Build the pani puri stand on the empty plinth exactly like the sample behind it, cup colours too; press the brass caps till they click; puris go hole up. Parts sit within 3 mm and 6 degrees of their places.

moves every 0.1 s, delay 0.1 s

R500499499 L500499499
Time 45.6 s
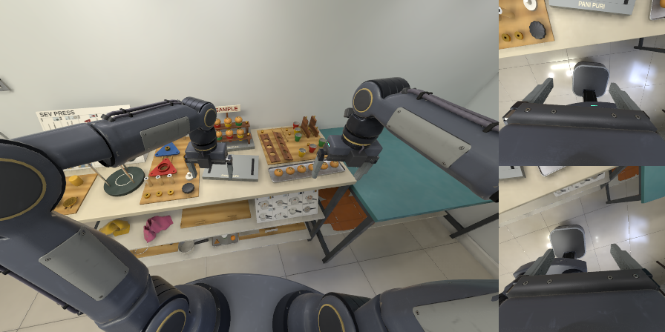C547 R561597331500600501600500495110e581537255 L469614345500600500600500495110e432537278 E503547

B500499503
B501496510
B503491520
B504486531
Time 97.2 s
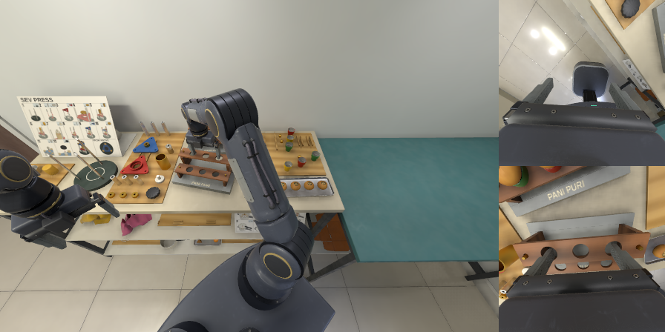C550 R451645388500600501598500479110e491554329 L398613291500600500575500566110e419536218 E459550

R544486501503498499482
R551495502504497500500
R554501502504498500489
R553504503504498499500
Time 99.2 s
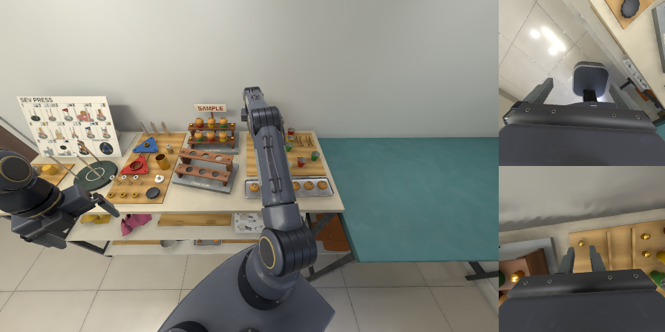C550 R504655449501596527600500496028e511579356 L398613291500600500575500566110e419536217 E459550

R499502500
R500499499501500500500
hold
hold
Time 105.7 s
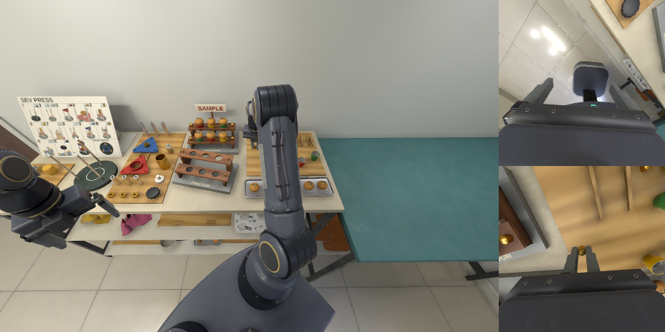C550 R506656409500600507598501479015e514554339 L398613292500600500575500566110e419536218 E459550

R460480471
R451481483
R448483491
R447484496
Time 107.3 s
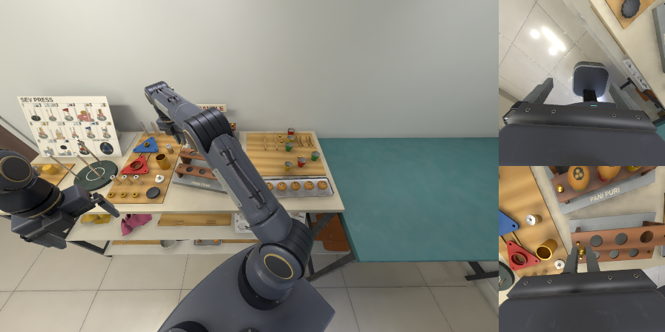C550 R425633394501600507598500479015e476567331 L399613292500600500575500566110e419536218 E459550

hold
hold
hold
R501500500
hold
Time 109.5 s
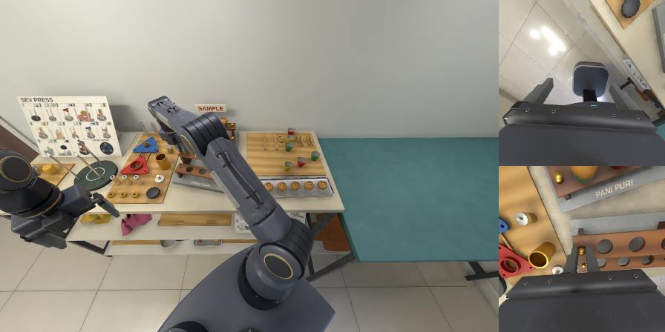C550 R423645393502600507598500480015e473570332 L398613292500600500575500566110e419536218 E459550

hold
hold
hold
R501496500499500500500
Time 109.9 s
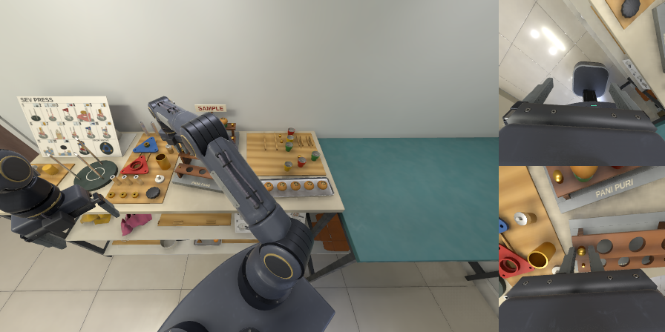C550 R423645393502600507598500480025e473570332 L398613291500600500575500566110e419536218 E459550

R501491501497500501500
R501489501496500501500
R502490500496500501500
R501492499497500501500
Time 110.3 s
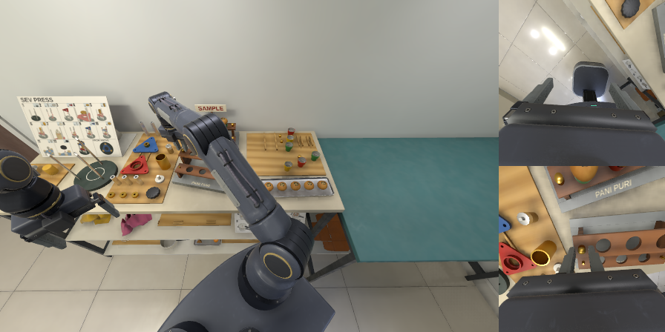C550 R423642394501600502598500480025e474571334 L398613291500600500575500566110e419536218 E459550

hold
hold
hold
R501499499500500500475
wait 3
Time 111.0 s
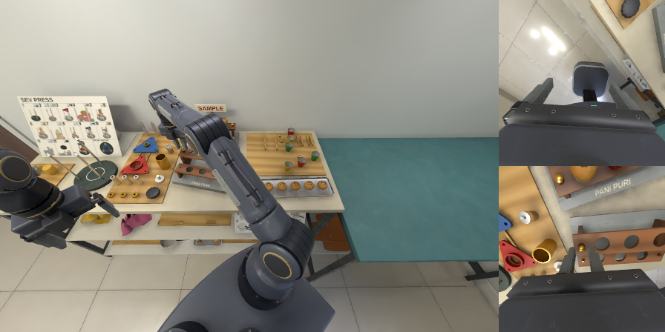C550 R423640394500600500598500480025e474572335 L398613291500600500575500566110e419536218 E459550

hold
hold
hold
hold
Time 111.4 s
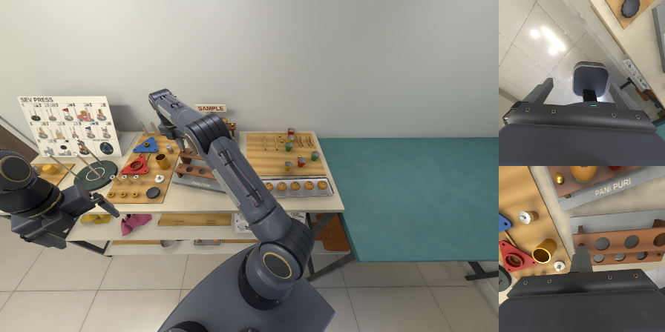C550 R423640394500600500598500480000e474572335 L398613291500600500575500566110e419536218 E459550

R501503499
R501508499
R501511499
R501513499
R501516499
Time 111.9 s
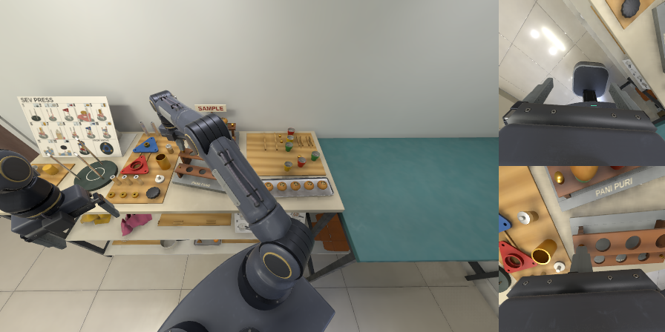C550 R423642394500600501598501480000e474572335 L398613292500600500575500566110e419536218 E459550

hold
hold
hold
hold
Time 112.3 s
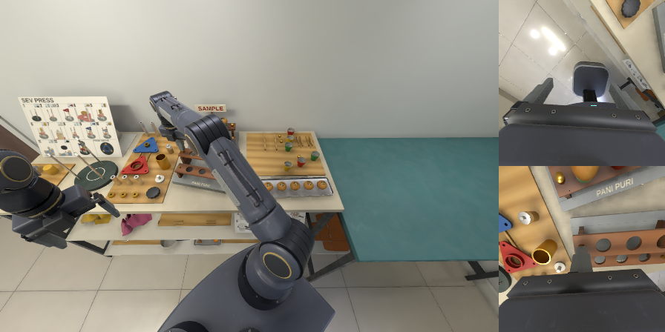C550 R422642395499600501598501480000e474573336 L398613292500600500575500566110e418536219 E459550

R505501499
R510489499499501499510
R527482500500506499506
R545481499502510499507
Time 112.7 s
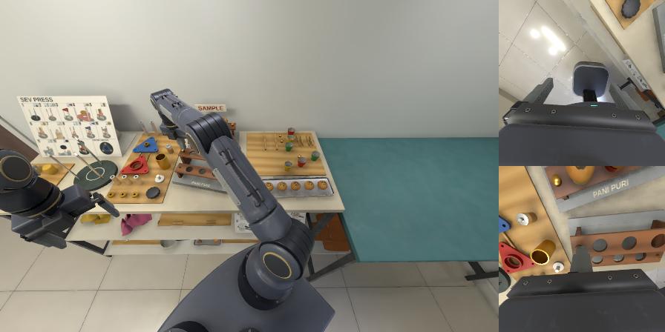C550 R426639394501600500598499479000e475571335 L398613292500600500575500566110e419536218 E459550

R554491500502511499500
R555500500502511498500
R555505501501511498504
R555505501501511498506
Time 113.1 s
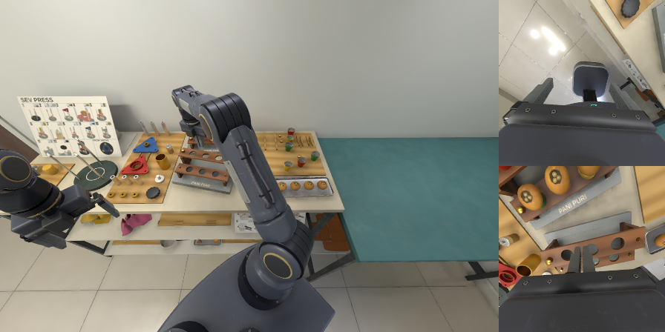C550 R449637395503600503593498462006e487557331 L398613292500600500575500566110e419536218 E459550

R556504500502511498500
R556504500502511498500
R555505500502510498500e518489494
R555505501502511498504
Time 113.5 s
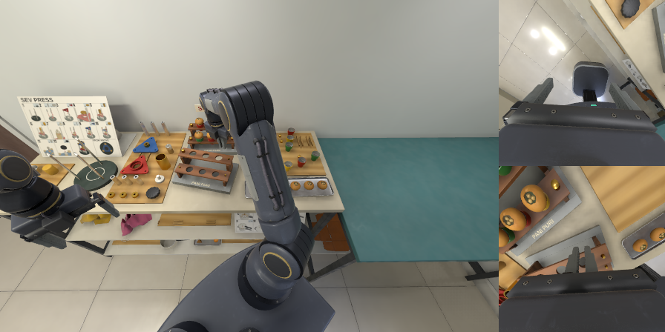C550 R473639395506600505585498447010e498549328 L398613292500600500575500566110e419536218 E459550

R554504500502511498500
R555505500501511498500
R555505501501511498500
R555505502502511498504
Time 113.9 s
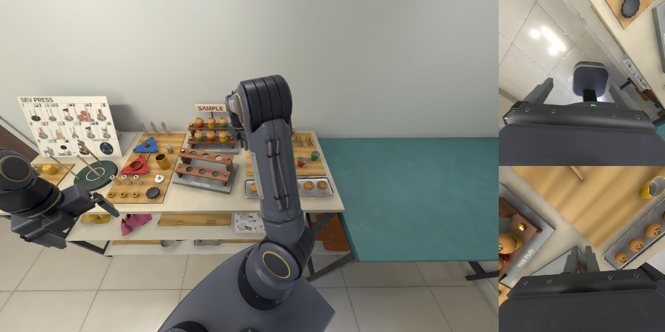C550 R497642396509599506575497434014e507545326 L398613292500600500575500566110e419536218 E459550

R553505506502511499500
R552505513502512498503
R549506523502513498500
R543506529502512498500
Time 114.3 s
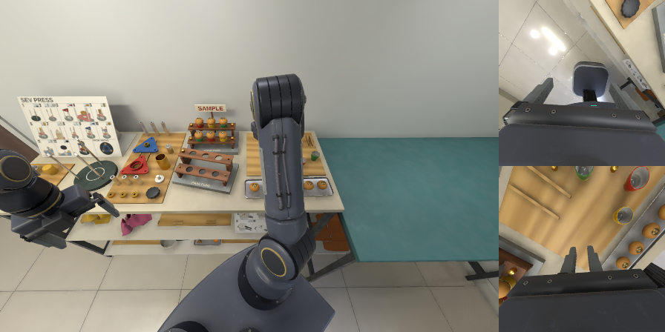C550 R522645402513599506560497420021e513547331 L398613292500600500575500566110e419536218 E459550

R539506537503512498500
R533506543503512498504
R527506546502511498500
R524507548502510498503
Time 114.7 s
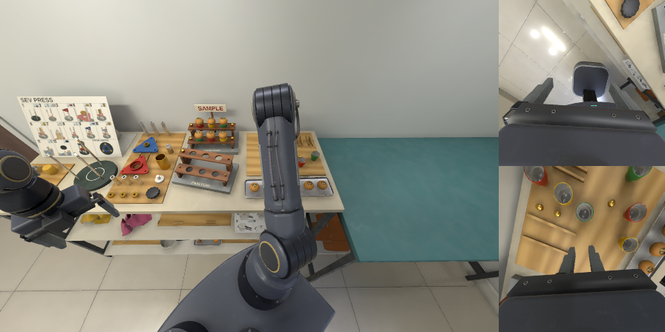C550 R538648421517598507544498410025e514561345 L398613292500600500575500566110e419536218 E459550

R520510543502509499500
R519513538502509499500
R513515525502507499500
R506515513
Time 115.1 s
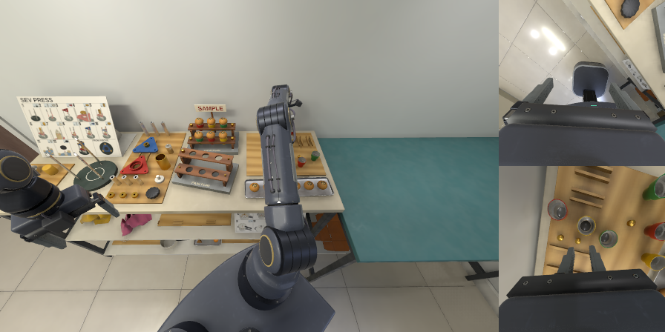C550 R545653436519598506533499406028e518576356 L398613291500600500575500566110e419536218 E459550

R501508505501501500500
hold
hold
hold
R500508497501500500500
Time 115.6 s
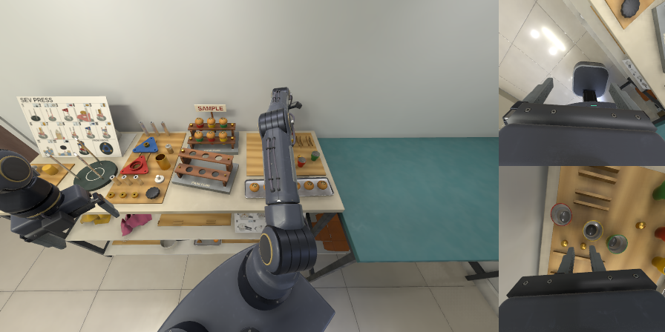C550 R546656439520598506531500405028e520583359 L398613291500600500575500566110e419536218 E459550

R499518497
R499522498
R500520498
R500516498
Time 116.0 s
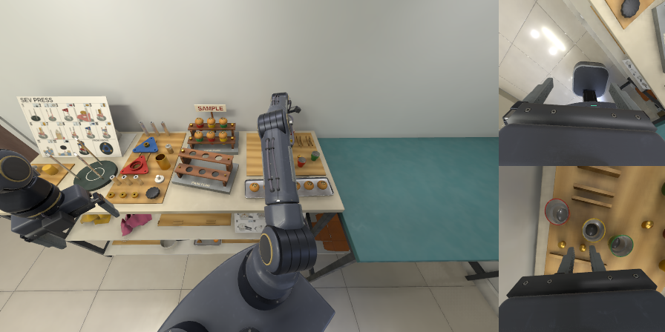C550 R546663438520598507531500405028e519585360 L398613292500600500575500566110e419536218 E459550

R500512498
R500506499
R500501499
hold
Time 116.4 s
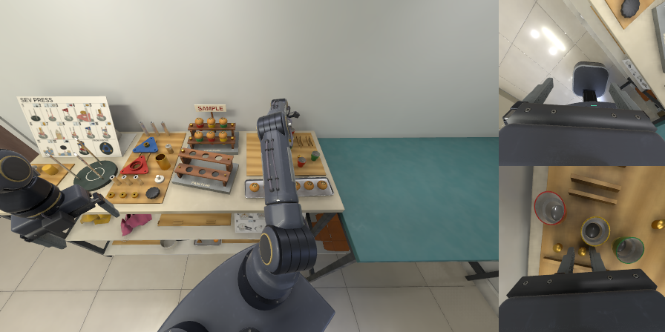C550 R546669438520598507531500405028e519587361 L398613291500600500575500566110e419536218 E459550

R500499498500501500472
hold
R500498499
hold
